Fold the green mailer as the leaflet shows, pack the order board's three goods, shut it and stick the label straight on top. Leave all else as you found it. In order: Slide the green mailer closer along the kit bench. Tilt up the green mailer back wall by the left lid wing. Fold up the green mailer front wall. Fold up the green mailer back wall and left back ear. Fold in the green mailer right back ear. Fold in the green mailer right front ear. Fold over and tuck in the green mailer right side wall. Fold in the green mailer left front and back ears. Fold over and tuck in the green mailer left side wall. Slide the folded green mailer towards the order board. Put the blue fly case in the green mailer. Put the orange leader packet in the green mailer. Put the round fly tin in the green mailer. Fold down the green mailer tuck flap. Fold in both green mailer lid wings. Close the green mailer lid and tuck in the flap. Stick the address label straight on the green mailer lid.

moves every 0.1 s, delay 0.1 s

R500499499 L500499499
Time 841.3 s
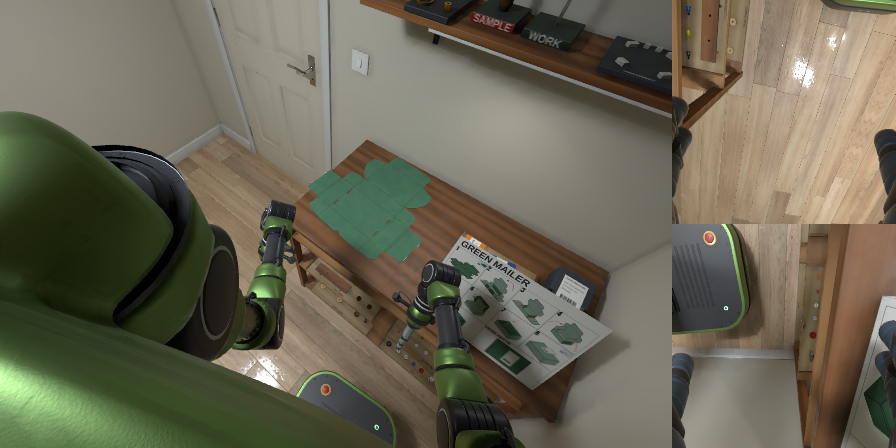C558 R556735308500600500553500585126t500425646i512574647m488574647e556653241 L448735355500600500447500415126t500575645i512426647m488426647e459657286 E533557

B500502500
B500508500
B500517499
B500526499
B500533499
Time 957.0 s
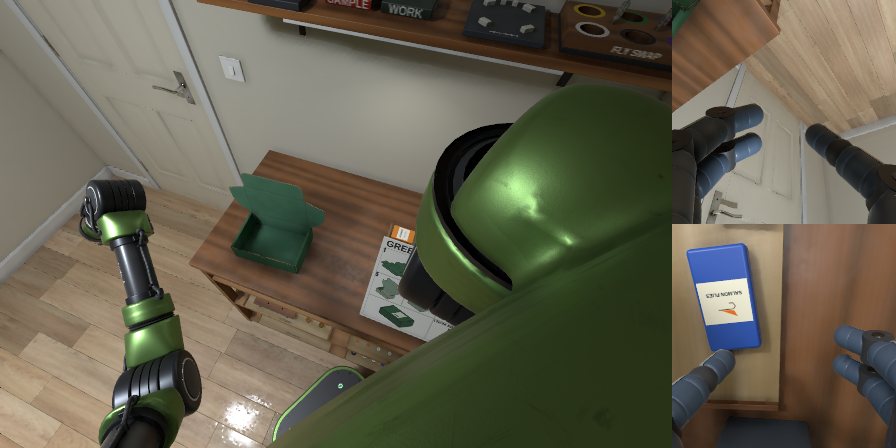C558 R597723386489599502521500598070t500456645i512543647m488543647e568626336 L371662341481591536412500452030t500524645i512477646m488477646e429639253 E459557

hold
hold
R499498498
R498498497
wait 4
R491507485t500501500i500499500m500499500
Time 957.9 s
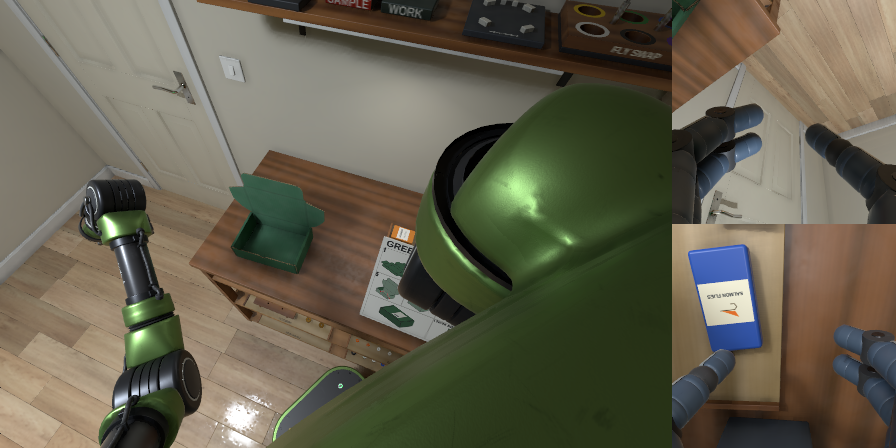C558 R597723386490599502521500598070t500456645i512543647m488543647e567628335 L371662341481591536412500452030t500524645i512477646m488477646e429639253 E459557

R484515473500499500500t500505500i500497500m500497500
R479522465t500502500i500498500m500498500
R481523468t500506500i500495500m500495500
R486524477t500499500i500499500m500499500
R492524487t500499500
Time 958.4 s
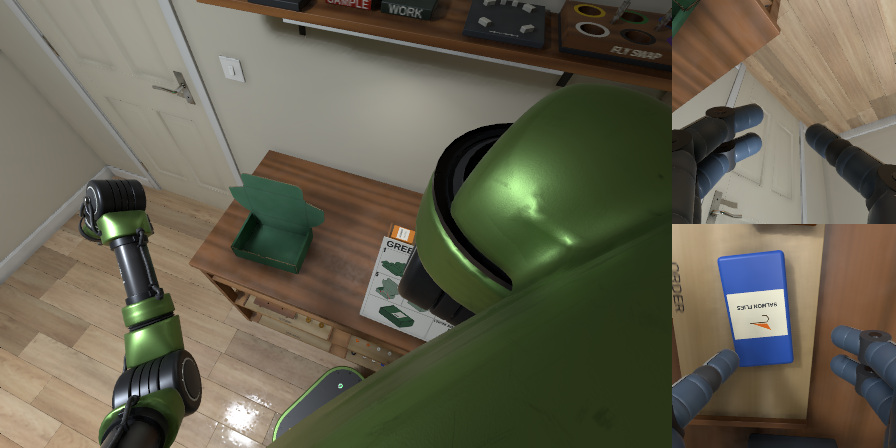C558 R592728378490599502521500598064t500459645i512540647m488540647e561639325 L371662341481592536412500452030t500524645i512477646m488477646e429639253 E459557

R497523495
R499519498m500501500
R500512498
hold
hold
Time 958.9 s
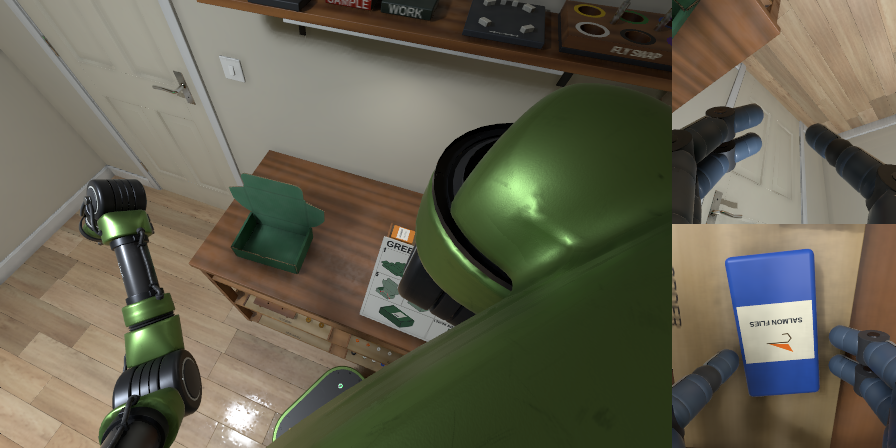C558 R590738375489599502520501598064t500459645i512540647m488540647e562637326 L371662341481592536412500452030t500524645i512477646m488477646e429639253 E459557

Rt500504500i500496500m500496500
Rt500512500i500488500m500488500
R500500499t500512500
Rt500502500i500498500m500498500
R499500498t500506498i500495498m500496499
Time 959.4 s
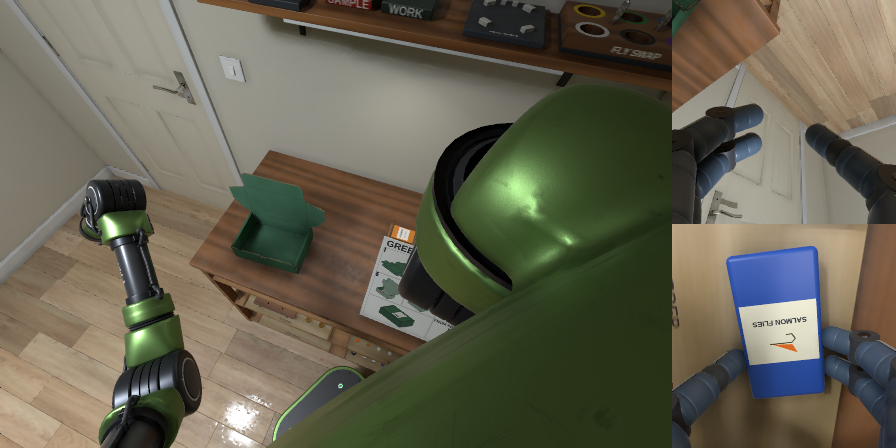C558 R590738375490599502520500598051t500465646i512534647m488534647e563637327 L372662341481591536412500452030t500524645i512477646m488477646e429639254 E459557

R499500498500500500500t500513497i500491498m500492499
Rt500516496i500489497m500490498
Rt500516496i500487497m500488498
Ri500487498
Rt500515497
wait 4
R499488498
R500477499
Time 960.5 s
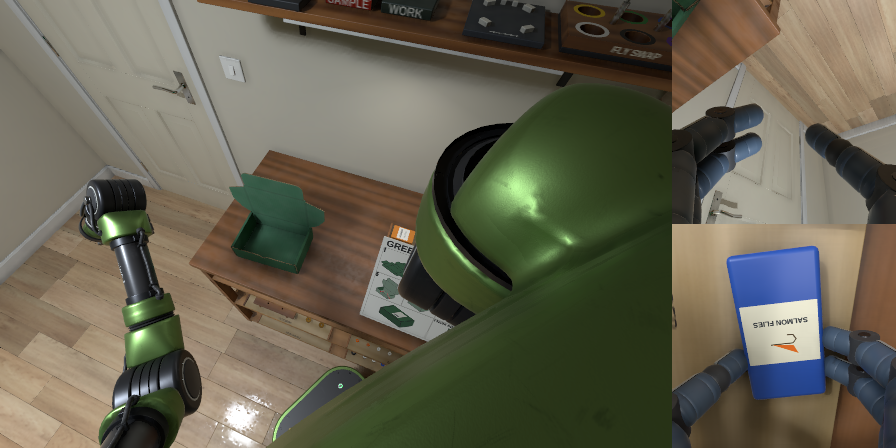C558 R590738375490599503520500598050t500467645i512533646m488534646e562637327 L372662341481591536412500452030t500524645i512477646m488477646e429639254 E459557

R503467505
R508465512
R514466525
R518471534500501500500
R509481533501509499500
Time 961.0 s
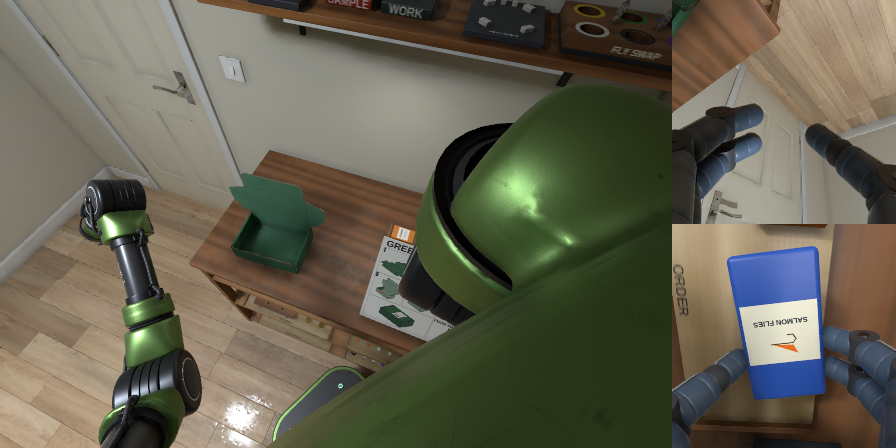C558 R592728379490599502520500598050t500467645i512533647m488534646e562638326 L372662341481591536412500452030t500524645i512477646m488477646e429639254 E459557

R495492525502518497500
R481500518502527496500
R474502515503532496500
R470500514503535496500
R468499513503535496500
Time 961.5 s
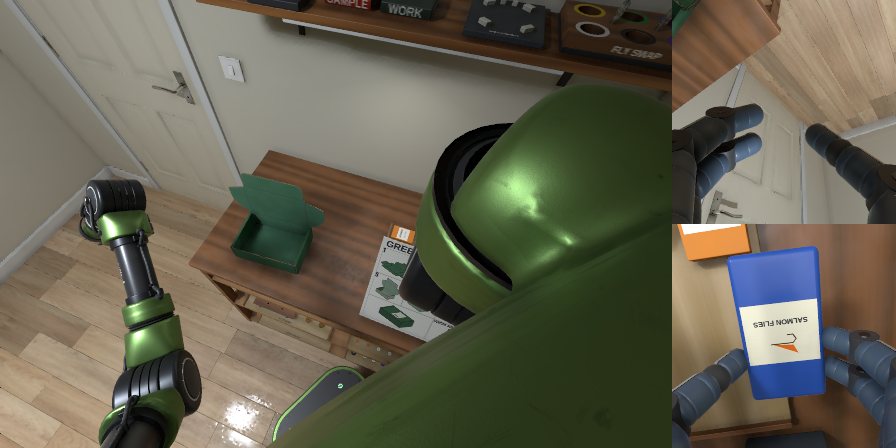C558 R590724390495600506544497590050t500467645i512533647m488534646e563632332 L371662341481592536412500452030t500524645i512477646m488477646e428639253 E459557

R466496511502535497500
R464494508501534498500
R461490504501533498500
R458485499501532498500
R452481493500530499500
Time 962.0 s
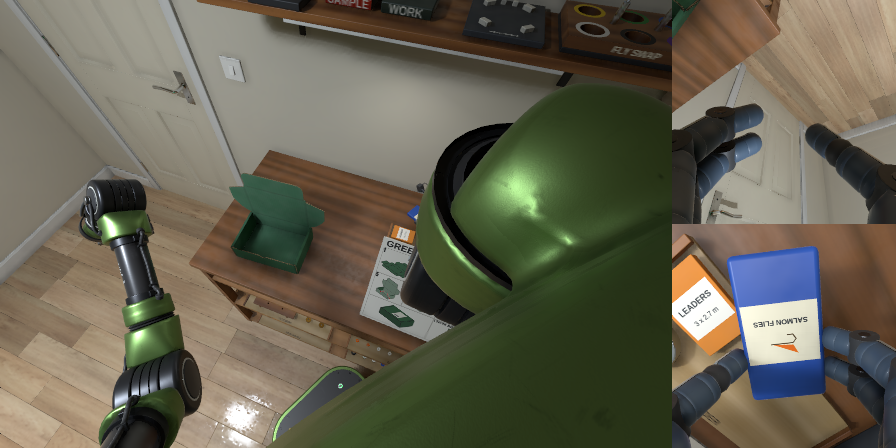C558 R577723395504600509580492559050t500467645i512533647m488534646e555641324 L372662341481592536412500452030t500524645i512477646m488477646e429639253 E459557

R447477487500528499500
R441476480501526500500
R436476474502524501500
R433479467503522502500
R432482463503520503500
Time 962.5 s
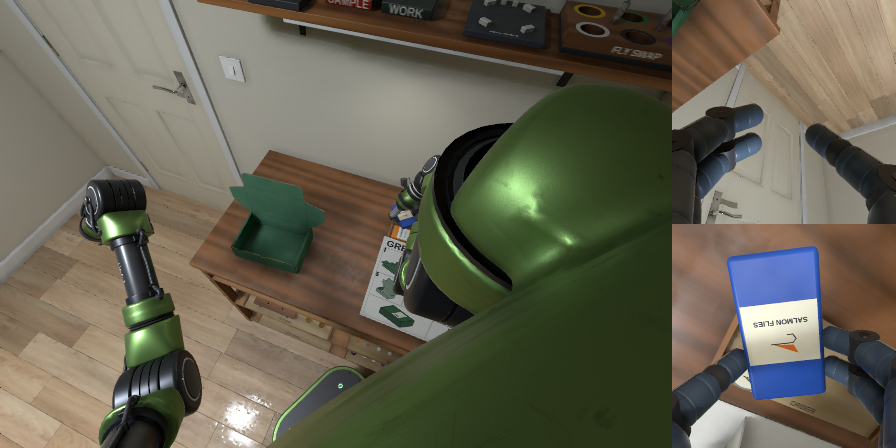C558 R556715390509599507597489524050t500467645i512533647m488534646e542652307 L372662341481592536412500452030t500524645i512477646m488477646e429639254 E459557

R431486460502517504500
R431490459501515504500
R431494458500512504500
R431497458500510504500
R431499460499508504500
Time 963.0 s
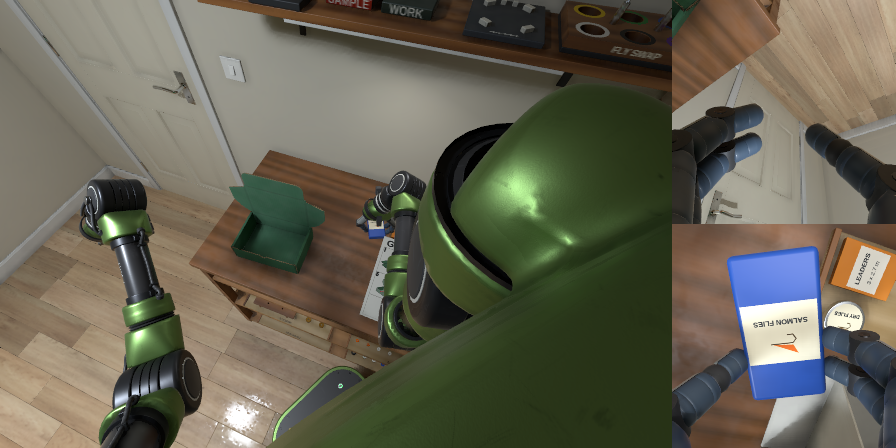C558 R528710375507599508600493500050t500467645i512533647m488534646e534658285 L372662341481592536412500452030t500524645i512477646m488477646e429639254 E459557

R430500462499507503500
R428501466499506503500
R426501470500505502500
R424502479501504502500
R423502488503504502500
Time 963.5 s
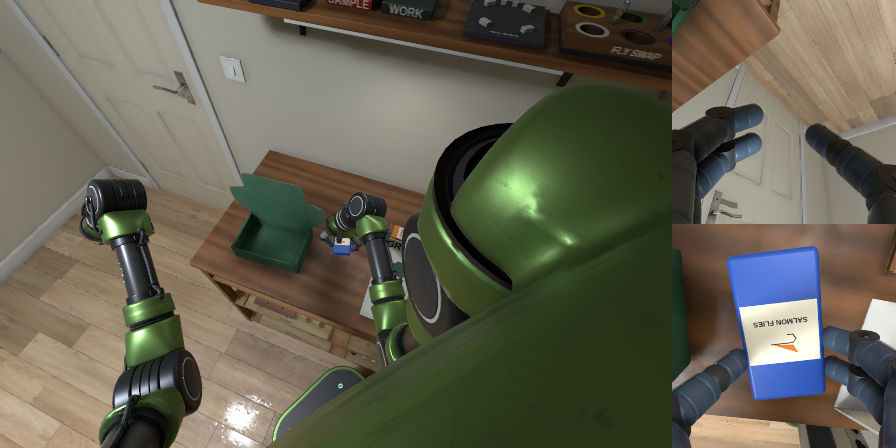C558 R500710360505600506599496490050t500467645i512533647m488534646e534658271 L372662341481591536412500452030t500524645i512477646m488477646e429639254 E459557

R422502499505504502500
R421503507507504501500
R421504515507505501500
R422507520506506501500
R425509524504508502500
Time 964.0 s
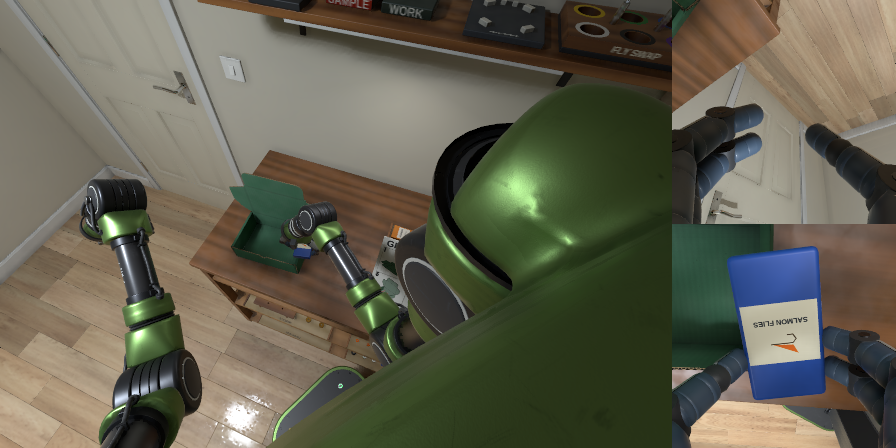C558 R469711359505599511599497484050t500467645i512533647m488534646e531658278 L372662341481591536412500452030t500524645i512477646m488477646e429639254 E459557

R430512526501509502500
R440513524499509502500
R453512521497508502500
R470508514
hold
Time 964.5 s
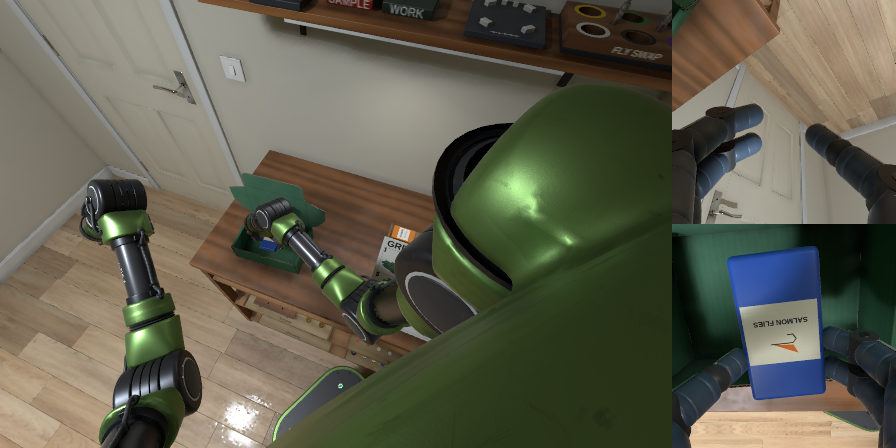C558 R442716368504599511596499472050t500467645i512533647m488534646e516655293 L372662341481591536412500452030t500524645i512477646m488477646e430639254 E459557

R495500502500501501500
hold
R500499499
hold
R497501500
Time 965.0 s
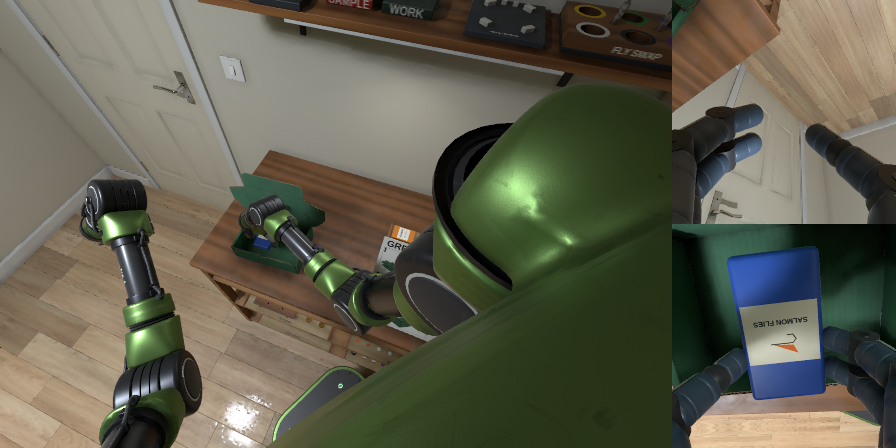C558 R438717370503599510595500470050t500467645i512533647m488534646e513654296 L372662341481591536412500452030t500524645i512477646m488477646e429639254 E459557

R492504502
R491514502
R493530501
R497542500
R499546500
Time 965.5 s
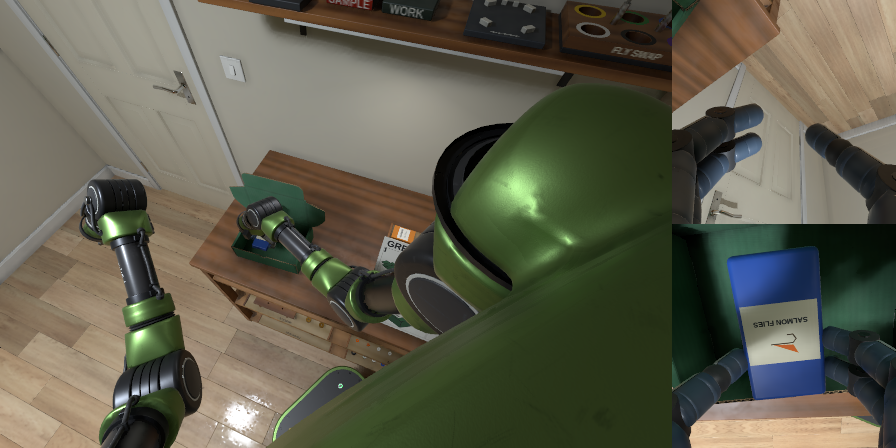C558 R436722371503599510595500470050t500467645i512533647m488534646e511653298 L372662341481591536412500452030t500524645i512477646m488477646e430639254 E459557

R501541499
R501532499
R501523499
R501514499
R500507499t500507499i500493499m500494499
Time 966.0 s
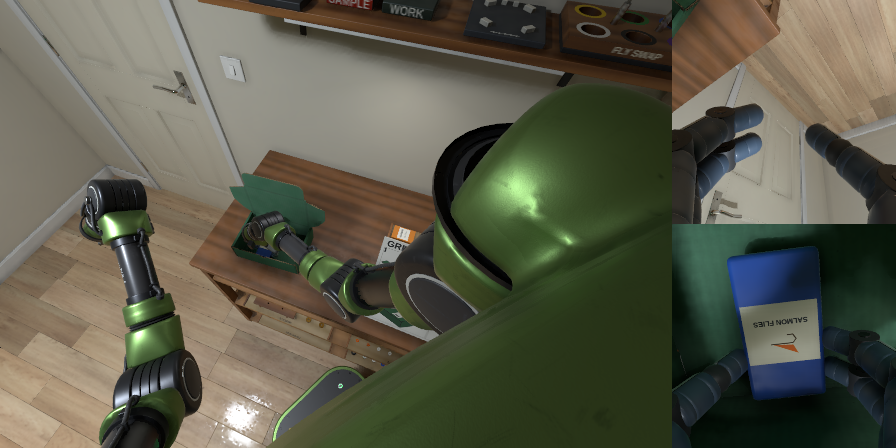C558 R435737371503599510595500470050t500467645i512533647m488534646e507651302 L372662341481591536412500452030t500524645i512477646m488477646e430639254 E459557

Rt500499500i500499500m500499500
Rt500499500i500502500m500502500
Rt500498500i500503500m500503500
hold
R501500499
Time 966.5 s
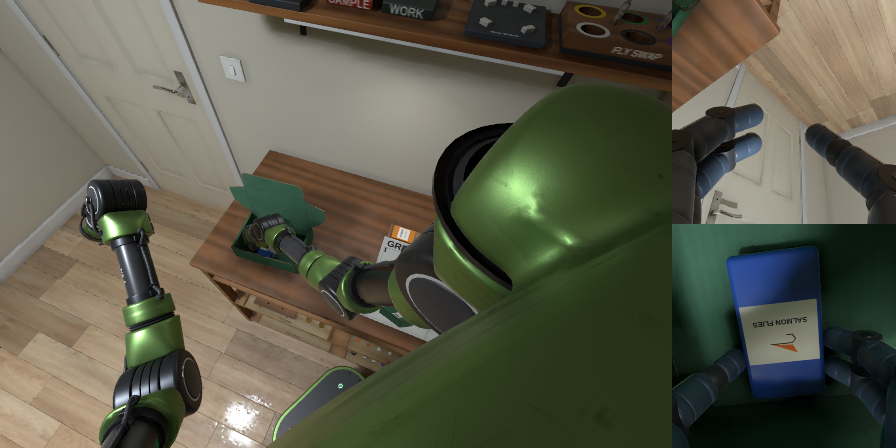C558 R435739371503599510595500470054t500464645i512536647m488536646e506650303 L372662341481591536412500452030t500524645i512477646m488477646e430639254 E459557

Rt500496500i500504500m500505500
Rt500495500m500506500
Rm500507501
Rm500506501
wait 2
R501484498
R501466498
